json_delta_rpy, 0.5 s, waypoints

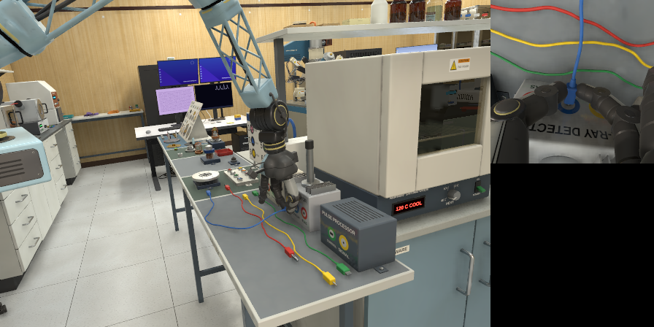R 744 -172 913, 14 -4 -99, 21 98 -1, 8, tips 0 -17 175, 30 102 174, 0 13 177, -30 95 176. Camera 100 -828 1308, 59 76 -27, 78 -62 -8

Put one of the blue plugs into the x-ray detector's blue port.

{"arm": {"position": {"x": 7.9, "y": -1.3, "z": 0.6}, "rotation": {"roll": -0.2, "pitch": -0.1, "yaw": 1.6}, "grip": 0.00, "thumb": {"thumb_x": 0.0, "thumb_y": 34.0, "thumb_z": -19.0}, "index": {"index_x": 0.0, "index_y": 6.6, "index_z": -4.9}, "middle": {"middle_x": 0.0, "middle_y": -50.9, "middle_z": -37.0}, "ring": {"ring_x": 0.0, "ring_y": -0.4, "ring_z": 0.2}}}
